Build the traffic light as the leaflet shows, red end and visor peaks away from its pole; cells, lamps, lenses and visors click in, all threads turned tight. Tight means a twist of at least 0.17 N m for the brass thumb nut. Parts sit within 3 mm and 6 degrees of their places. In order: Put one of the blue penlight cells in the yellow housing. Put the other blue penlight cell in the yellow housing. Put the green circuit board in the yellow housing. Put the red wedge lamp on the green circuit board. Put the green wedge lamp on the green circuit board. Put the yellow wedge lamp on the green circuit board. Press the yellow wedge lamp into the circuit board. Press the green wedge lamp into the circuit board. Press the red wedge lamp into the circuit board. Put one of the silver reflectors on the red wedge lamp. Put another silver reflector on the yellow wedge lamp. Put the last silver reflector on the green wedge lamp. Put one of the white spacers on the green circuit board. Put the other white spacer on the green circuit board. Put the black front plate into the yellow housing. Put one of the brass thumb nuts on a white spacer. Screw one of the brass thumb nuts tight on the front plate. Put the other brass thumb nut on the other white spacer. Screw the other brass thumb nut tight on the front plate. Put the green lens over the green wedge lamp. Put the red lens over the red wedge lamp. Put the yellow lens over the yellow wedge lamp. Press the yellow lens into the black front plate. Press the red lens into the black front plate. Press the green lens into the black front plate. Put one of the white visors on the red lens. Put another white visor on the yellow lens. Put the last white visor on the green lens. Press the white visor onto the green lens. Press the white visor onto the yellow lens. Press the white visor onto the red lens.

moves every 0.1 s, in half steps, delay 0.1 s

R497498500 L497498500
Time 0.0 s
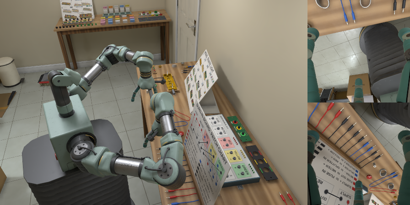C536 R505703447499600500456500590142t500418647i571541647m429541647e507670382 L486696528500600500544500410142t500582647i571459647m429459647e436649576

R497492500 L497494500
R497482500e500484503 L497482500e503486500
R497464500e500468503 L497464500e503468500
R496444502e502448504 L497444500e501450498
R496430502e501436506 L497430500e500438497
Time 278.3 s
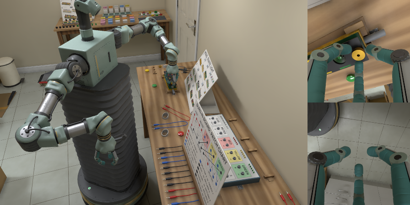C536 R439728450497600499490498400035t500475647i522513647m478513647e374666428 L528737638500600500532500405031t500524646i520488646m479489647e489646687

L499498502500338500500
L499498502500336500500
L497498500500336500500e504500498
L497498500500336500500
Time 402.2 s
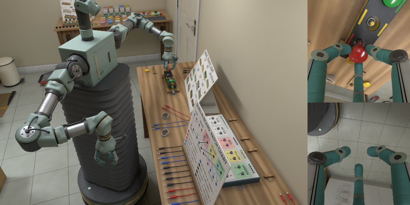C536 R439728450497600499490498400035t500475647i522513647m478513647e374666428 L523729677500600500462500407031t500522647i521488646m479488646e463640701

hold
L496506499
L495522496
L494536495
L495540496
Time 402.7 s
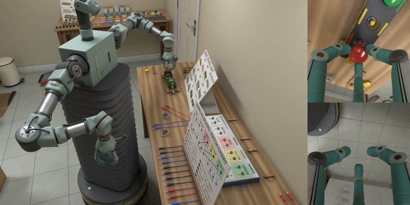C536 R439728450497600499490498400035t500475647i522513647m478513647e374666428 L523729677500600500462500407031t500522647i521488646m479488646e464640701

L495538496
L497532498
L498524499
L497514500
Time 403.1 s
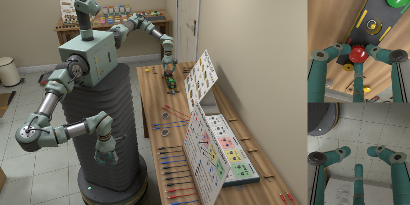C536 R439728450497600499490498400035t500475647i522513647m478513647e374666428 L522736676500600501462500407031t500522647i521488646m479488646e466641700

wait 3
Lt500495498i494503497m506504497
Lt500498499i498501499m502501499
Lt500501500i501500500m499500500
Lt500503500i502499500m498499500
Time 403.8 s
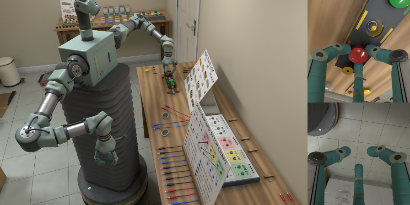C536 R439728450497600499490498400035t500475647i522513647m478513647e374666428 L522737676500600500462500407033t500523646i522487646m478487646e467642700

Lt500504500i503498500m497498500
Lt500505500i504498500m496498500
Lt500511500i508495500m492496500
Lt500511501i509495501m491495501
Lt500510501i508495501m492496501
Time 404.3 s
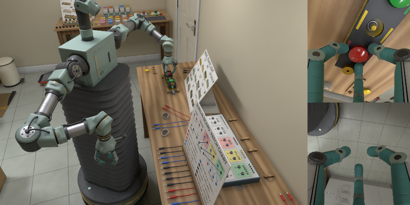C536 R439728450497600499490498400035t500475647i522513647m478513647e374666428 L522738676500600501462500407045t500531646i527485646m473484646e467642699

Li503498501m494497501
Lt500502500i499501500m498499500
Lt500497500i495503499m504502500
L497496500t500492498i491505497m509505498
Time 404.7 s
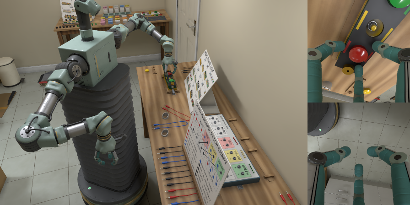C536 R439728450497600499490498400035t500475647i522513647m478513647e374666428 L522738676500600501462500407055t500536646i531482647m469482646e467642699

L497478500i492505498
L492458507498498499500t500494499i494504498m507504498
Re502504501 L467454530498488499500t500504502i505497502m495497502e445490518
L436464560500476500500t500505502e418486525
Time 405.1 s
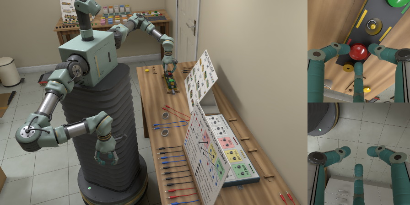C536 R439728450497600499490498400035t500475647i522513647m478513647e374666428 L522735676500600500463500407037t500528645i523487644m478487644e466641700

L408484586500464500500e399484526
L395498601500458500500e388484525
L387508607500454500500
L386510609498454499500
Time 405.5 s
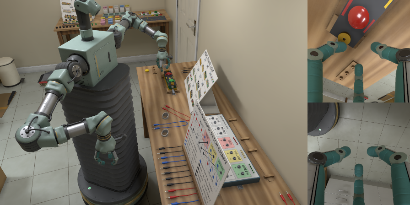C536 R439728450497600499490498400035t500475647i522513647m478513647e374666428 L509732689500600500479500402050t500533647i529483647m471483647e452639704

L385514611500452500500
L385512611500452500500e395492502
L387514607500454500500e403498498
L393516602500456500500e412504496
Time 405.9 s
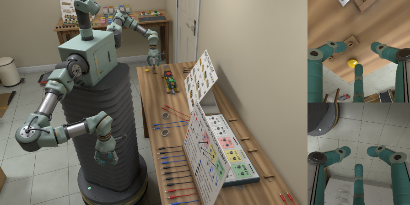C536 R439728450497600499490498400035t500475647i522513647m478513647e374666428 L492734705500600500504500400051t500533647i529483647m471483647e436636705

L416528579501466498500e440514496
L443538554501476498500
L468534528
hold
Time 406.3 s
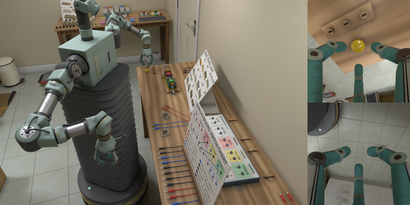C536 R438728450497600499490498400035t500475647i522513647m478513647e374666428 L480739717501600500522500402051t500533647i529483647m471483647e425638705

L494508505
hold
hold
hold
hold
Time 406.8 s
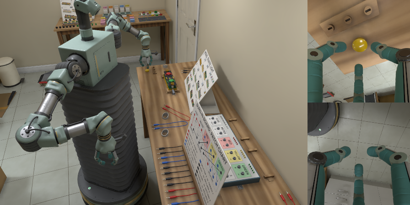C536 R439728450497600499490498400035t500475647i522513647m478513647e374666428 L479741718501600500523500403051t500533647i529483647m471483647e424639705

L498498499
L500498497
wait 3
L497510498
L495524496499500502500
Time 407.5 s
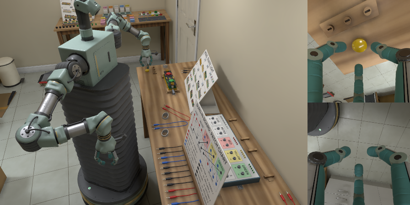C536 R439728450497600499490498400035t500475647i522513647m478513647e374666428 L479741718501600500523500403051t500533647i529483647m471483647e424639705

L495538496
L495546496
L496546499
L496540499e510530500
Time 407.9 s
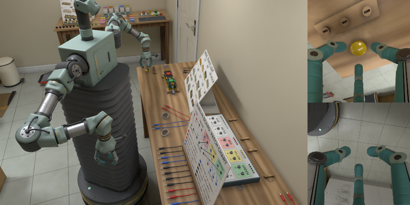C536 R439728450497600499490498400035t500475647i522513647m478513647e374666428 L479746717500600500523500403051t500533647i529483647m471483647e426642705

L497526500e506522499
hold
hold
hold
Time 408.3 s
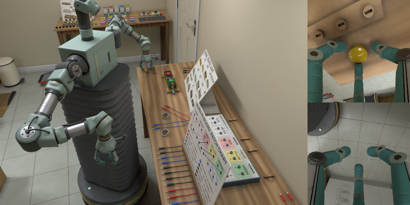C536 R439728450497600499490498400035t500475647i522513647m478513647e374666428 L479751717500600500523500403051t500533647i529483647m471483647e428645705

hold
hold
Lt500495500i496503500m505503500
hold
Lt500495500i496503500m505503500
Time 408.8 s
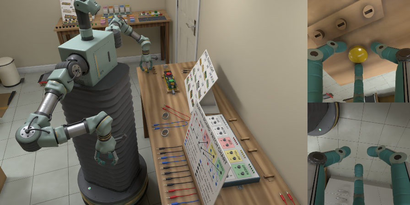C536 R439728450497600499490498400035t500475647i522513647m478513647e374666428 L479751717500600500523500403049t500532647i529484647m472484647e428645705

Lt500495500i495502500m505503500
Lt500495500i495502500m505503500
Lt500495500i495502500m505503500
Lt500495500i495503500m505503500
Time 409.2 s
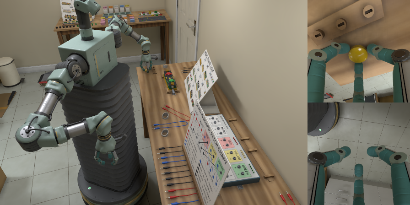C536 R439728450497600499490498400035t500475647i522513647m478513647e374666428 L479751717500600500523500403035t500525647i523487647m478487647e428645705

Lt500498499i497502499m503502499
Lt500495498i493504497m507504497
Lt500494497i491505495m510506495
hold
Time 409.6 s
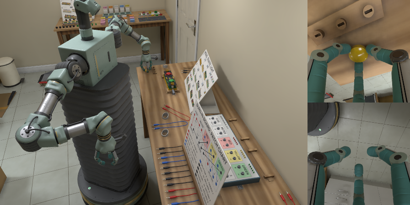C536 R439728450497600499490498400035t500475647i522513647m478513647e374666428 L479751717500600500523500403032t500523647i521488647m479488647e428645705

Lm509505496
L498488499i492504497
L498470499
L508452486500504500500
